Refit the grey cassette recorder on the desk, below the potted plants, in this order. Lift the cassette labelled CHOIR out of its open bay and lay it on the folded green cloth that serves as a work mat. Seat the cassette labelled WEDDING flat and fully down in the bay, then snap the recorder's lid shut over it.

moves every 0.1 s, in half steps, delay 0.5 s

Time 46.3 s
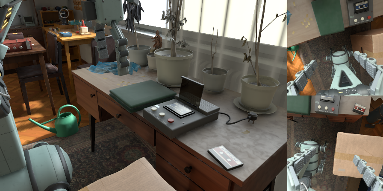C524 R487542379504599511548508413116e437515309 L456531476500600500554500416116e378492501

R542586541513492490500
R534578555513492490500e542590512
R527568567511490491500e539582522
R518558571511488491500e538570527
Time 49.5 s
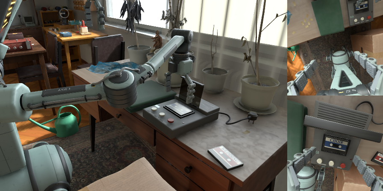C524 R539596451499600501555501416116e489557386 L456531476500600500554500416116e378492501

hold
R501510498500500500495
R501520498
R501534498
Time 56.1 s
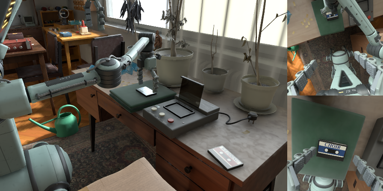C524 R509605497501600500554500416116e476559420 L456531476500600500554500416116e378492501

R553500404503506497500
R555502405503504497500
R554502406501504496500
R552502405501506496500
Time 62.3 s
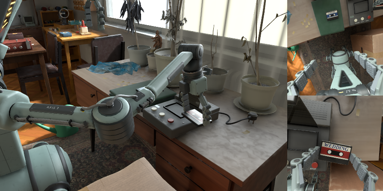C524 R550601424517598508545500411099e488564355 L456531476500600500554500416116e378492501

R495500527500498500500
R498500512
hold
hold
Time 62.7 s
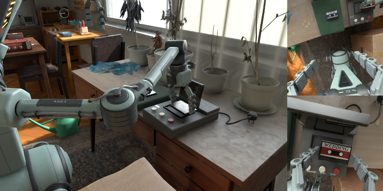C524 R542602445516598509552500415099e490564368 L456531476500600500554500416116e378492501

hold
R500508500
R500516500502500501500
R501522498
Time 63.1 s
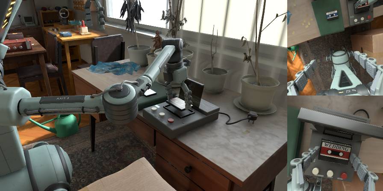C524 R540602452516598510554500416099e490563374 L456531476500600500554500416116e378492501

R498522499
R498520499
R500514500
R500508500
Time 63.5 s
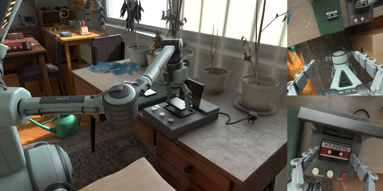C524 R540603452516598510554500416099e490564374 L456531476500600500554500416116e378492501

R500506500500500500511
hold
hold
hold
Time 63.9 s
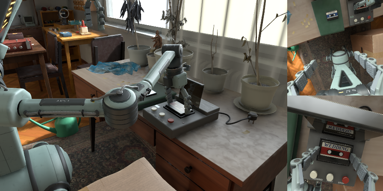C524 R540608451516598511554501416099e490566372 L456531476500600500554500416116e378492501

hold
hold
R500500500
hold
hold
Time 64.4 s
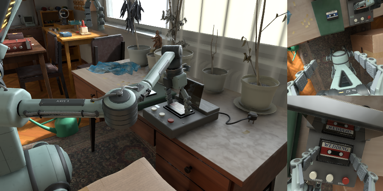C524 R540608451516598511554500416099e490566372 L456531476500600500554500416116e378492501

R500498500497500503500
R500494500495500506500
R500488503494500510500
R503484503490500515500
R502484501490500515500
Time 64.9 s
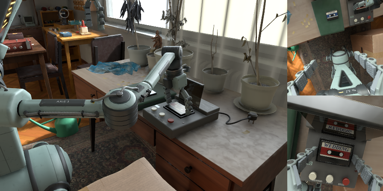C524 R540609451516598511554500416110e490566372 L456531476500600500554500416116e378492501

R502488501491500513500
R500492500494500510500
R500494500496500505500
hold
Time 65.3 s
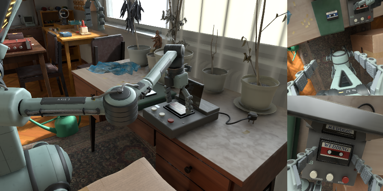C524 R540607451511599508554500416110e490565376 L456531476500600500554500416116e378492501

hold
R500500500500500500468
hold
hold
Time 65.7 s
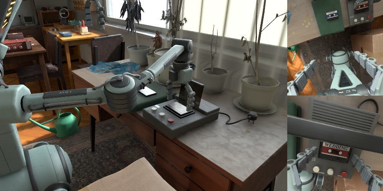C524 R540605452500600501554501416110e489561386 L456531476500600500554500416116e378492501

hold
hold
hold
hold
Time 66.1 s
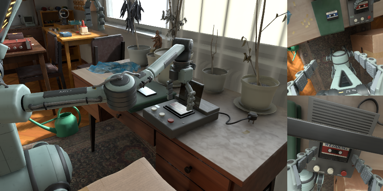C524 R541604452500600501554500416110e489561386 L456531476500600500554500416116e378492501

hold
R500502500
R500508500
R500514500
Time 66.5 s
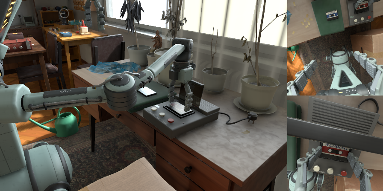C524 R541604452500600501554500416080e489561386 L456531476500600500554500416116e378492501

R500516500
R500516500
R500514500
hold
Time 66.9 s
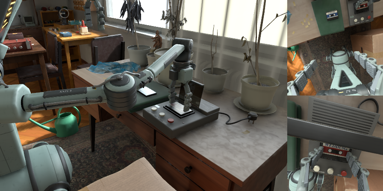C524 R541604452500600501554501416078e489561386 L456531476500600500554500416116e378492501

hold
R500504500
R500490500
R502460501501500498500
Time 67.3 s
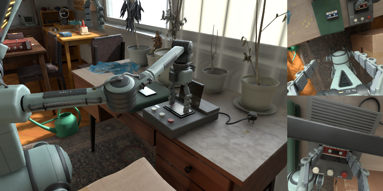C524 R540606452500600501554500416078e489562386 L456531476500600500554500416116e378492501

R503428503502500494500
R506410505508500488500
R512404508513500482500
R518402510514500478500
R522406514514500478500
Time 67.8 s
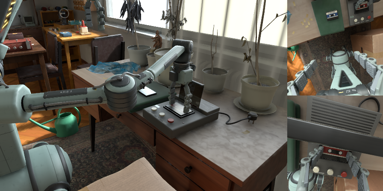C524 R541605452500600500554500416078e489561386 L456531476500600500554500416116e378492501

R536426523514500478500
R552452531514500478500
R561486539513500479500
R563512540511500481500
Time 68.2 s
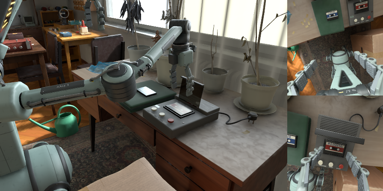C524 R543584453511599507554500416078e488553384 L456531476500600500554500416116e378492501

R549534532508500488500
R530544520505500494500
R517538511
R509524505
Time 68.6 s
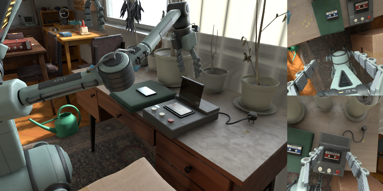C524 R552570459527595518554500416078e487546386 L456531476500600500554500416116e378492501

R503512503
hold
hold
R491502492499500502500
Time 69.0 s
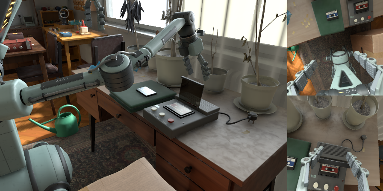C524 R561577465534591522554501416078e487548391 L456531476500600500554500416116e378492501

R479506485497500503500
R464508477495500506500
R452510470494500510500
R448512466490500515500
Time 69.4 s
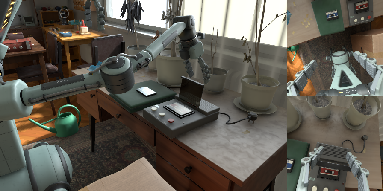C524 R562579465534591523554501416078e487550391 L456531476500600500554500416116e378492501

R448518466489500519500
R448526469487500521500
R451534468486500522500
R457542474485500524500e500522500
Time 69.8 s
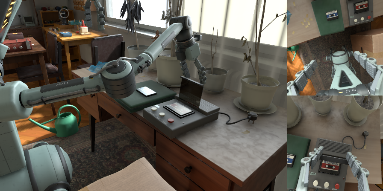C524 R556580461531593520554500416078e488551386 L456531476500600500554500416116e378492501

R464548477486500522500
R472548484490500518500
R479542485491500513500
R482540487494500510500
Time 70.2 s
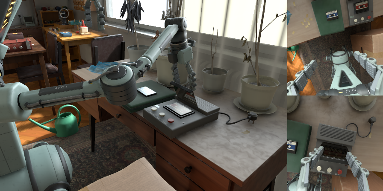C524 R544585454519597512554500416078e489553380 L456531476500600500554500416116e378492501

R485536493496500507500
R490532494
R495526496499500502500
R498524499
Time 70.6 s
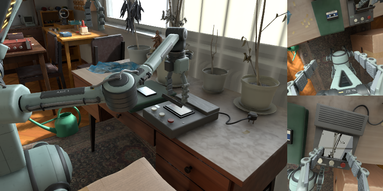C524 R537595449505600503554500416078e489558379 L456531476500600500554500416116e378492501

R500524500
R500526500
R500530500
R501526498
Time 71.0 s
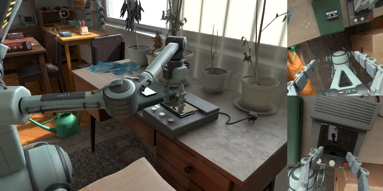C524 R534602448500600500554500416078e490562378 L456531476500600500554500416116e378492501

hold
hold
R501514498
R501502498
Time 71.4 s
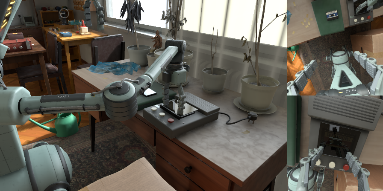C524 R534605448501600500554500416079e490563377 L455531476500600500554500416116e378492501

R500474497
R497442495500500500538e500462503
R490418484e496438483
R482416469e494432466
R477424456e491438453
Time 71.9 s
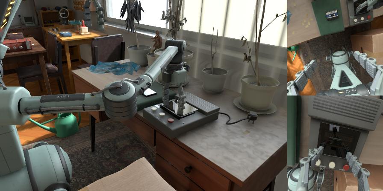C524 R534605448500600500554500416079e490563377 L455531476500600500554500416116e378492501

R472434455e489446451
R474448460e490456460
R480460468e490466468
R487474478e494480482
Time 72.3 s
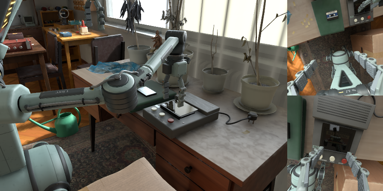C524 R533594446500600500554500416078e489555376 L456531476500600500554500416116e378492501

R495484488
R497492495
hold
R500500500
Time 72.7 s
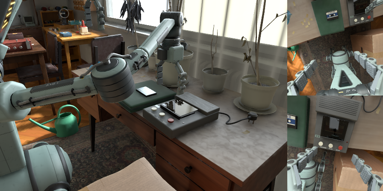C524 R527579437501600500554500416115e487544366 L456531476500600500554500416116e378492501

hold
hold
hold
hold
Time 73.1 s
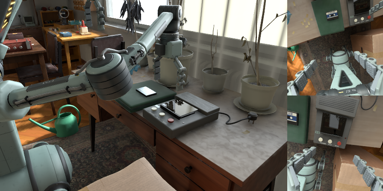C524 R526575433500600500554500416116e486541362 L456531476500600500554500416116e378492501

hold
hold
hold
hold
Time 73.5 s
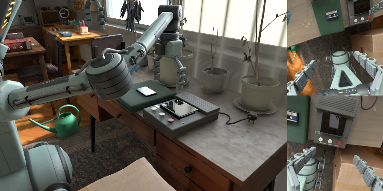C524 R526575433500600500554500416116e486541363 L456531476500600500554500416116e378492501

hold
hold
hold
hold
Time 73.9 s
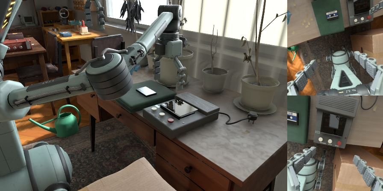C524 R526575433500600500554500416116e486541363 L456531476500600500554500416116e378492501

hold
hold
hold
hold
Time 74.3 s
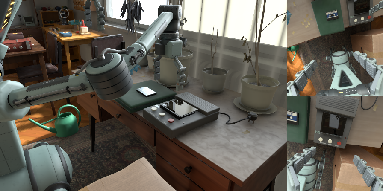C524 R526575433500600500554500416116e486541363 L456531476500600500554500416116e378492501

done
